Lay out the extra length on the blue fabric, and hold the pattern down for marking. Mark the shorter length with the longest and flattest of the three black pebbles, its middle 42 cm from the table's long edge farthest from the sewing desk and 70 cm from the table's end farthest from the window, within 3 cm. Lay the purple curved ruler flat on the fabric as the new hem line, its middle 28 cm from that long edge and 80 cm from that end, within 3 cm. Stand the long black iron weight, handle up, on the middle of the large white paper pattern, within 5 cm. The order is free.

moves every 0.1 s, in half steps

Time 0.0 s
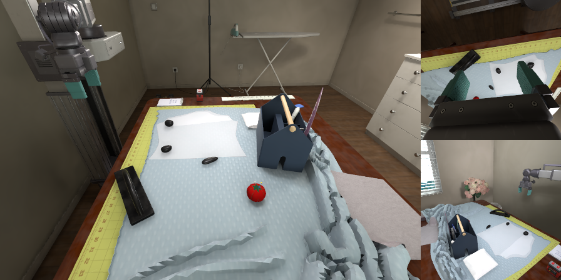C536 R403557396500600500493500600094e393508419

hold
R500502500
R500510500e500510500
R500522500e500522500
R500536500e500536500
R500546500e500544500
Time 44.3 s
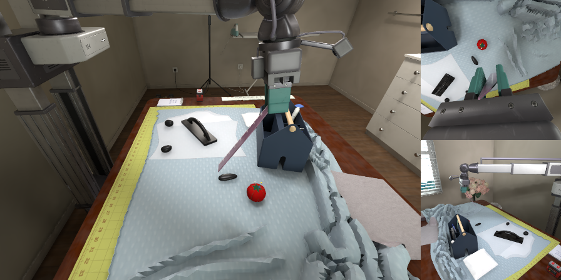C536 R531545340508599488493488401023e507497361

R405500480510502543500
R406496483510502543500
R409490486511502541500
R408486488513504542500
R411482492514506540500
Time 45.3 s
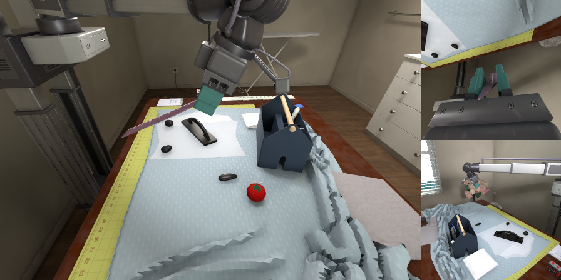C536 R496541336457590503491499400023e498497350

hold
R500502500
R500508500
R500516500e500516500
R500526500e501526498
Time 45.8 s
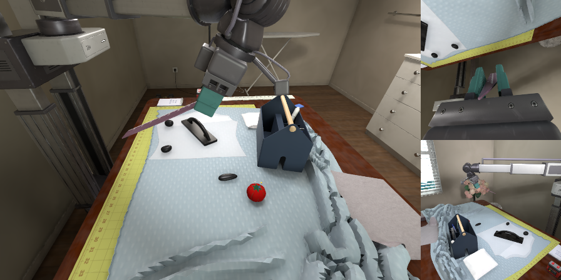C536 R497543336457590503491499400023e498498350

R500534500e501536498
R500544500e500542500
R500552500e498548499
R500560500e496550500
R500564500e496550500
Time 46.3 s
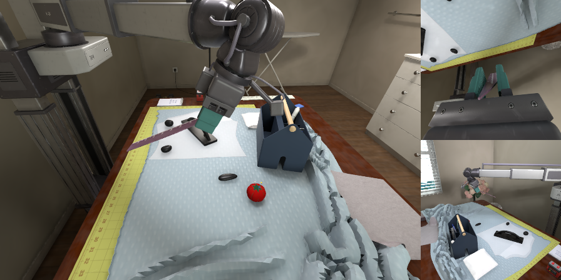C536 R496553336458591503491499400023e498509350

R500564500e496550500
R500560500501500503500e500550500
R500562500e500550500
R502560501e500550500
R500560500e500550500
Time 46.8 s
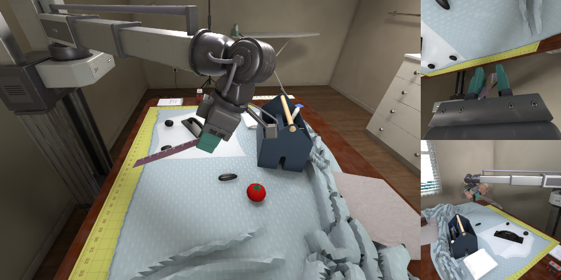C536 R496566336459591504491500400023e497521350

R500560500e500550500
R500560500e500550500
R500560500e500550500
R500560500e500550500
R500560500e500550500
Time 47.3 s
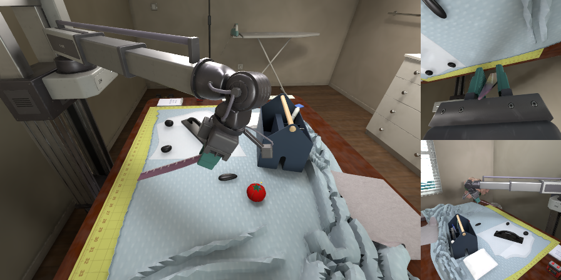C536 R496578336459591504491500400023e498534350

R500562500e500550500
R500560500e500550500
R500560500e500550500
R500560500e500550500
R500562500e500550500
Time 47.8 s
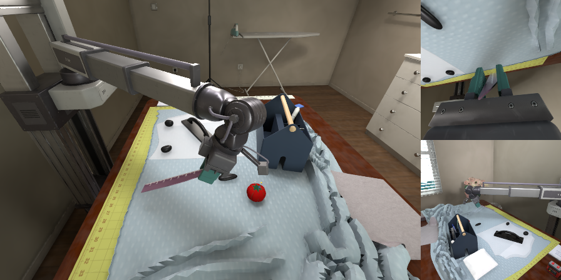C536 R496591336459591504491500400023e498546350

R500562500e500550500
R500562500e500550500
R500560500e500550500
R500560500e502550501
R502560501e500550500
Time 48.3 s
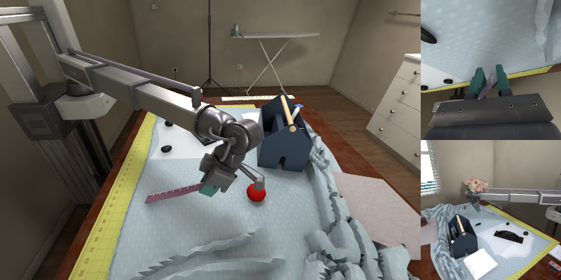C536 R496603336459591504491500400023e497559350

R502560501e502550501
R500556500e502550501
R498550499e503550499
R500488500500500500500e512514499
Re502474501
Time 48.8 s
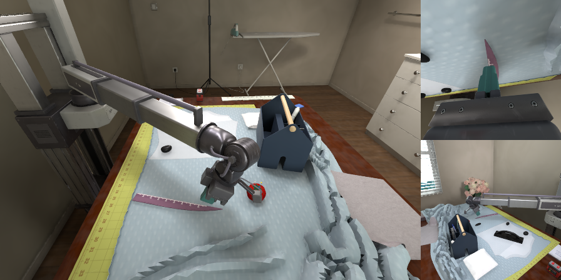C536 R497614336456590504491500400000e498570350

hold
hold
hold
R500506500499500493500
R500510500498500486500
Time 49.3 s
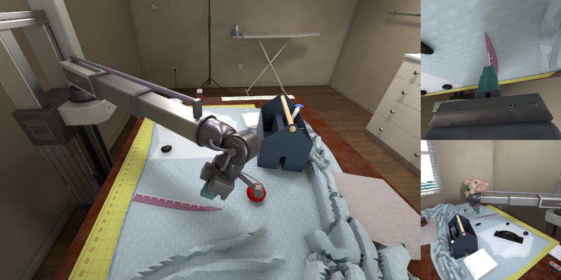C536 R497609336459591503491500400000e497565350

R500514500498498477500
R502516501499498470500
R502516501499500466500
R503512499497500465500
R501510498497500470500
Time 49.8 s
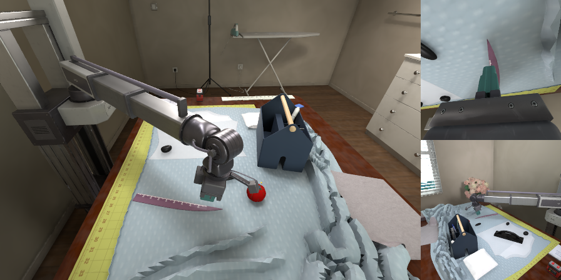C536 R497613336482598502491500400000e487565352

R503506499497500479500
R500502500499502488500
hold
R500500500
hold
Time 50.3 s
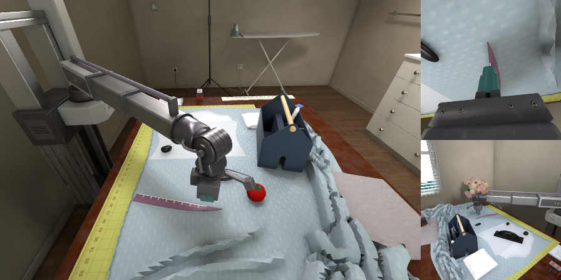C536 R497613336492600501491500400000e483565353

hold
R481500502501502498540
R458502504500504496540
R428502507499506493540
R411500509499510493540
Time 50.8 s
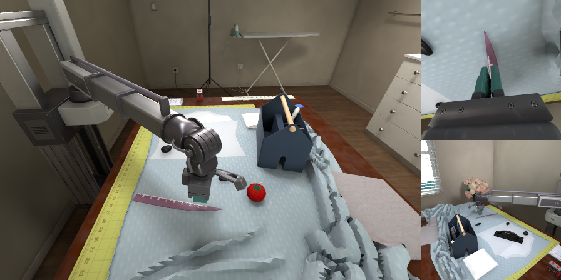C536 R490614337494600500489500401010e475565354

R401500511499512493533
R399500510499512493500
R415500509501510494500
R437500507500508496500
R468500502
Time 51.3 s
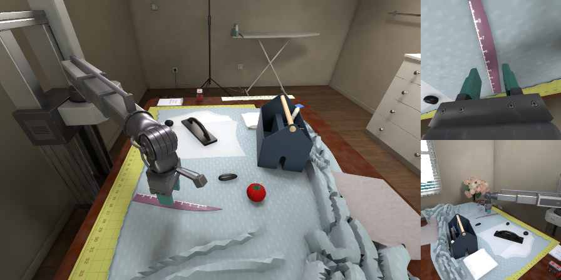C536 R469614339500600501480501402043e453565358

R487500500
hold
hold
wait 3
R501500498
hold
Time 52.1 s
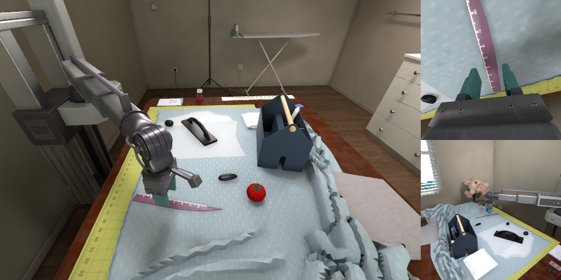C536 R467614339500600500479500402043e451565358

hold
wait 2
R500510500e500510500
R500526500e500526500
R500542500e500542500
R500546500e500546500
